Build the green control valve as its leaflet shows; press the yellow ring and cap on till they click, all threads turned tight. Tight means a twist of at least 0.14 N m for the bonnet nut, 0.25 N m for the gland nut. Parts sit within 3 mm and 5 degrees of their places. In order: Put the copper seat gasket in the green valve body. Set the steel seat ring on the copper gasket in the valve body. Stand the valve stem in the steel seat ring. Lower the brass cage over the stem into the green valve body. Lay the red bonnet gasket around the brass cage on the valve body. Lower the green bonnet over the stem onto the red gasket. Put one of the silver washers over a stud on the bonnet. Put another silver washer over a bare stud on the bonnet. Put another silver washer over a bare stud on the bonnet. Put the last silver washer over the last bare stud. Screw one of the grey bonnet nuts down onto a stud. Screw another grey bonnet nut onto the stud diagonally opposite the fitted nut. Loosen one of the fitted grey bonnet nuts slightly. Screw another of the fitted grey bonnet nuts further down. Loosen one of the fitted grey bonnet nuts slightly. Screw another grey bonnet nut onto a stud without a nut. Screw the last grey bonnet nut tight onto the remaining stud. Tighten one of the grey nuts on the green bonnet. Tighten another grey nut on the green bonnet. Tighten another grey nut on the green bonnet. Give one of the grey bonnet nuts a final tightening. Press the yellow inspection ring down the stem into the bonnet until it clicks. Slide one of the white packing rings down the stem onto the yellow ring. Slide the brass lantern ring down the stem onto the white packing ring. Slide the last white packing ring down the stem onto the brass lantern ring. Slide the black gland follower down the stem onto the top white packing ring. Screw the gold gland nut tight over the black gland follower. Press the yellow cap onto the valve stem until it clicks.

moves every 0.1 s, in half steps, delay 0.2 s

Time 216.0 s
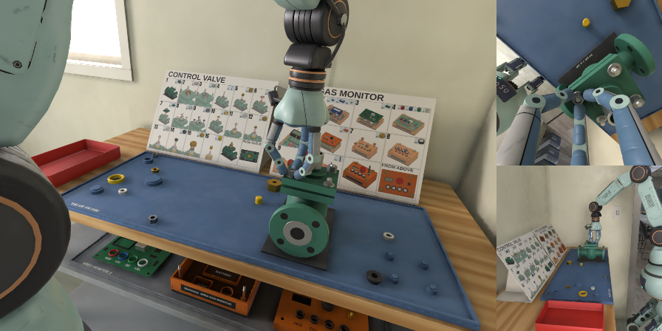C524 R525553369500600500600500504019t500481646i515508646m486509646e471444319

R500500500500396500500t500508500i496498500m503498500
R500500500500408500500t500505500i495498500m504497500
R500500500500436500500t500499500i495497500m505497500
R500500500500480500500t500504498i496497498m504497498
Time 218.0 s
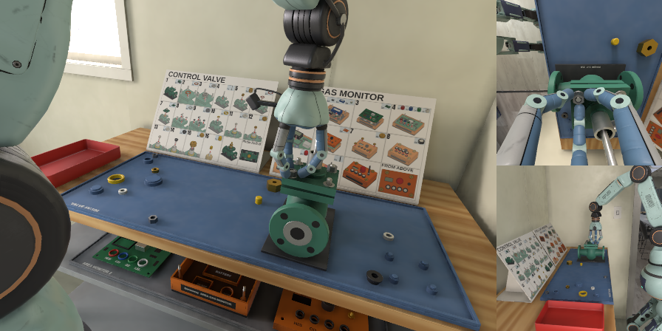C524 R525553369500600500571500570018t500482647i515508646m485509646e471444319

R500500500500486500500t500505498i496498498m503498498
Rt500509497i492496495m507496495
Rt500511496i489494493m510494493
Rt500508497i491495495m508495495
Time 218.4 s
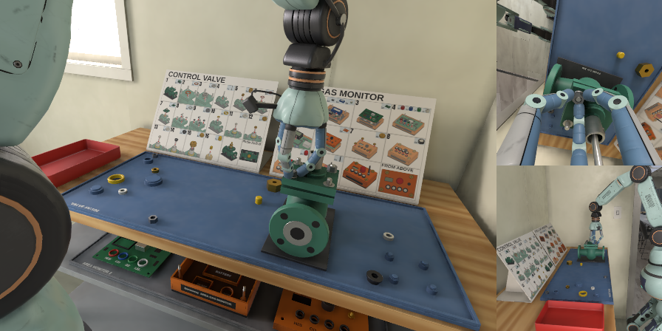C524 R525553369500600500553500585015t500483646i513508647m487507646e471444319

R501500502500510500500m507495496
R501500502500542500500i491495495m508495496
R500500500500574500500m507496496
R500500500500592500500t500509496i490496494m508494495
R501500502500600500500t500508496i491497495m506495496
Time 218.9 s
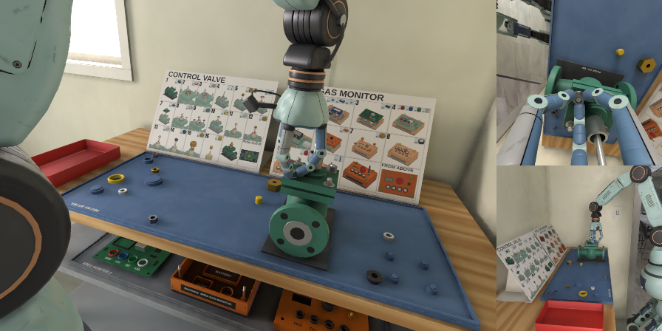C524 R525554369500600500560500580013t500484646i513507646m488507645e471444319

R501500502500600500500t500508497i491497496
R501498502500586500500t500505498i494498498m505496498
R501498502500554500500t500501499i498499499m502499499
R501500502500518500500t500499500i501500500m499500500
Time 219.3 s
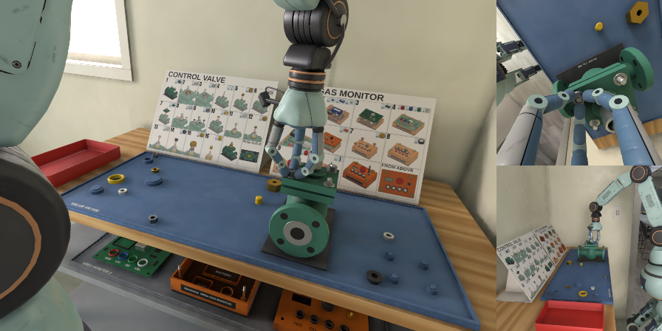C524 R525554369500600500599500514014t500485646i513508646m488508646e471444319

R501500502500482500500t500497500i503501500m498501500
R500500500500452500500t500495500i505502500m496502500
R500500500500422500500t500494500i505503500m494503500
R500500500500404500500t500505500i497498500m503498500
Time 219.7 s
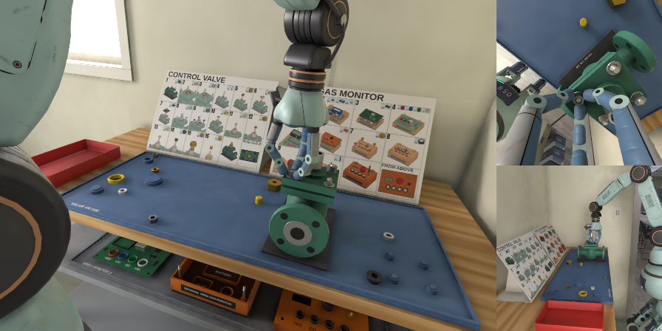C524 R525553369500600500600500497018t500482647i514508646m486509646e471444319

R500500500500396500500t500505500i497499501m503497501
R500500500500402500500t500505500
R500500500500430500500t500500499i496498500m504497500
Rt500504498i497498498m504498498
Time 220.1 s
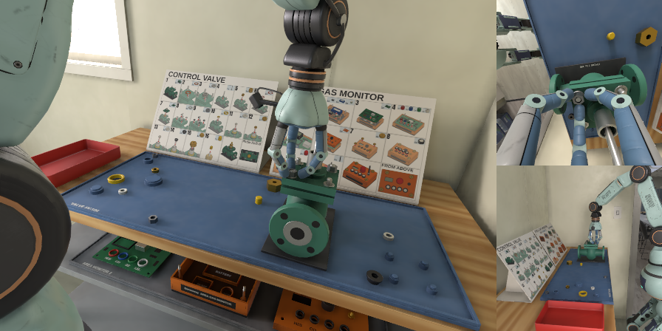C524 R525553369500600500580500560019t500482647i515508646m485509647e471444319

R500500500500524500500t500508496i492495495m508496495
R500500500500568500500t500512495i488493492m512493492
R500500500500592500500i487493493m512492493
R500500500500602500500
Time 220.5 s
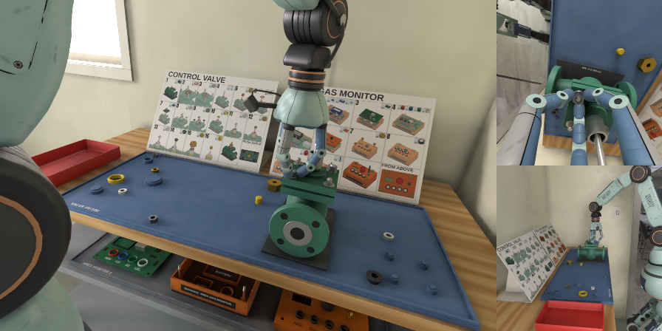C524 R525554369500600500565500576015t500483646i514508646m488508646e471444319

R500498500500600500500i489495494m510489493
R500498500500586500500t500507497i492498497m507492496
R500500500500554500500t500502499i497501499m501498499
Rt500498500i500503500m498500500
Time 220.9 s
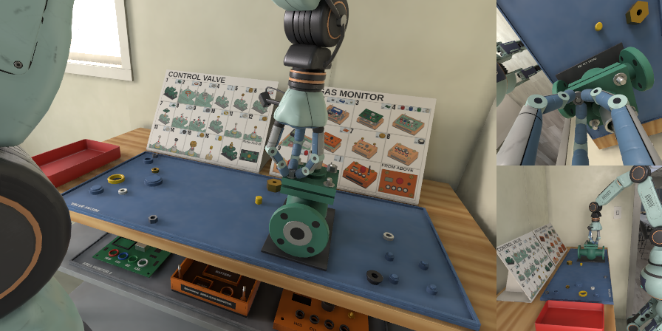C524 R525554369500600500599500514012t500485646i513504645m490510646e471444319

R501500502500482500500t500496500i502504500m495501500
R500500500500450500500t500495500i504505500m493502500
R500500500500422500500t500494500i505505501m492502501
R500500500500404500500t500504500i498501501m500496501
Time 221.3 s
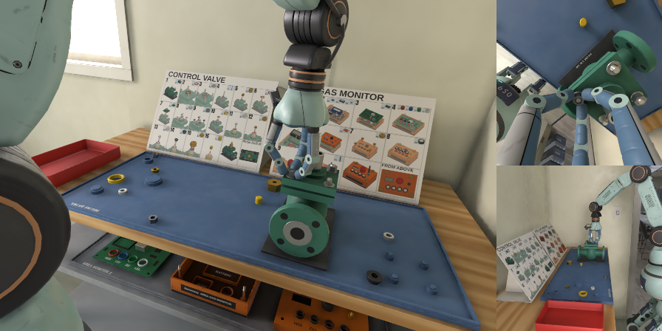C524 R525554369500600500600500497017t500482646i514506645m489511646e471444319

R500500500502396499500t500508500i497500501m501496500
R500500500502402499500t500509500m503496500
R500500500500430500500t500499500i496498500m504497500
R503500501500470500500i496497500
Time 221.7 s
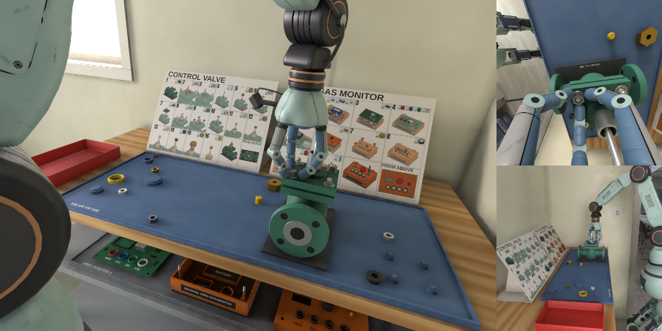C524 R525554369500600500580500560020t500482646i515509646m485510647e471444319

R503500501500524500500t500503499i499499499m501499499
R500500500500570500500t500509497i495497497m504498497
R500500500498594501500t500512495i491496494m507495495
R500500500498602501500t500512495i489494494m510493494
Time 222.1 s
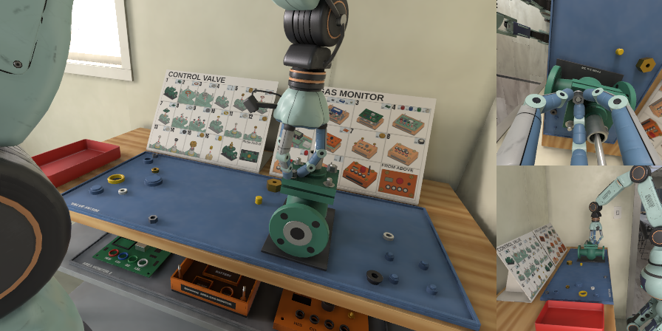C524 R525554369500600500564500577017t500482647i514507647m487508647e471444319

R501500502500598500500t500512495i489494494m510492494
R501500502499586498500t500508497i492496496m507494496
R501500502500554500500t500502499i497501499m501497499
R501500502t500498499i500504500m497499500
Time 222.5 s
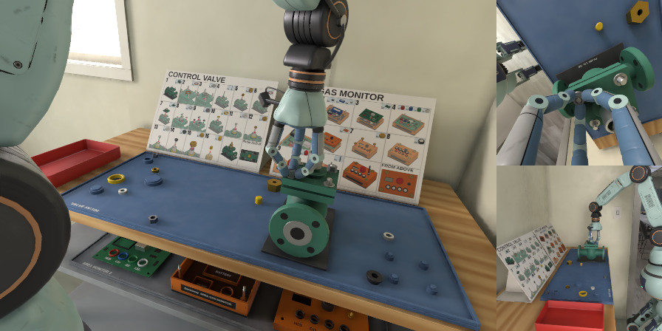C524 R525554369500600500599500514012t500485646i513505645m489509645e471444319

R502500499500482500500t500496499i502505500m495499500
R500500500500450500500t500495499i505505500m494501500
R500500500502424499500t500494500i506504501m493502501
R500500500502404499500t500503501i499499502m501498502
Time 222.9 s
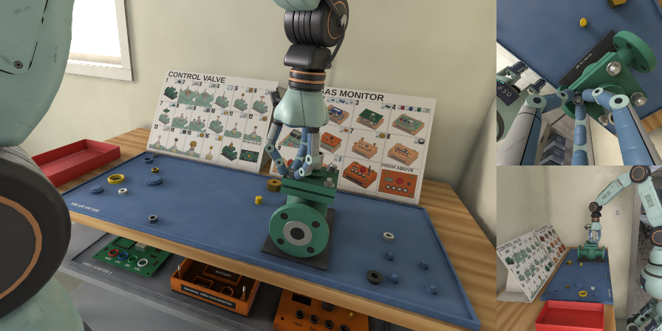C524 R525554369500600500600500497017t500482646i514507645m487510645e471444319

R500500500500394500500t500509501i493496501m503497501
R500500500500402500500t500502499i498499499m502498499
R500500500500430500500t500505497i493496496m508496496
R502500499500462500500t500509495i490494494m512493494
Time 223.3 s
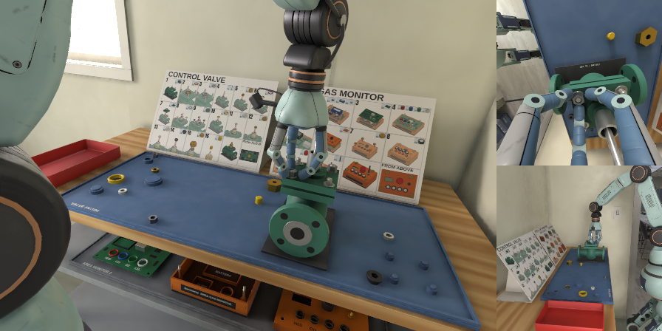C524 R525554369500600500580500560019t500482647i515508647m484509647e471444319

R500500500500484500500t500510496i488493494m513493494
Rm510494494
Rt500505498i493495497m506496497
hold
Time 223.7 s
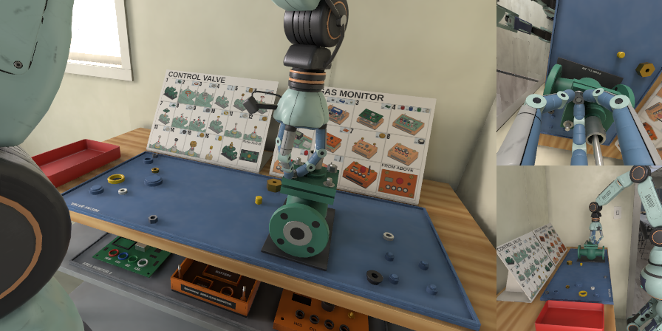C524 R525554369500600500553500585014t500484645i513508645m488507645e471444319

R500500500500510500500
R500500500500542500500i493495496
R500500500500574500500
R500500500500592500500
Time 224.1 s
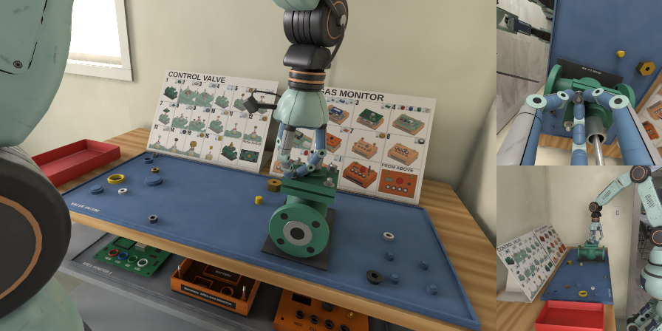C524 R525554369500600500559500581014t500483646i513507646m488507645e471444319

R500500500500600500500
R500500500498600501500t500507497i492497496m506491495
R498500501498586501500t500505498i495499498m505493497
R500500500500552500500t500501499i498501499m501499499
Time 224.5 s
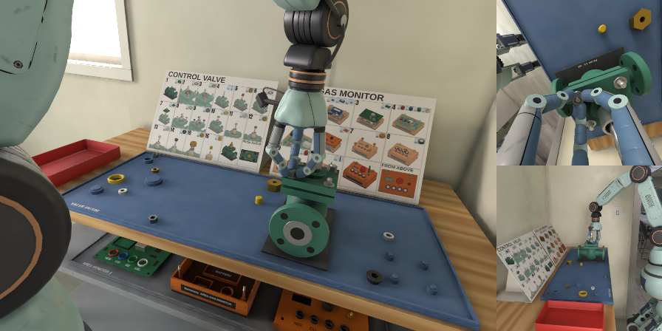C524 R525554369500600500597500522013t500484646i513505645m489509645e471444319

R500500500t500498500i501502500m499501500
R500500500500482500500t500496500i503503500m496501500
R500500500500450500500t500495500i504504500m495502500
R500500500500422500500t500497500
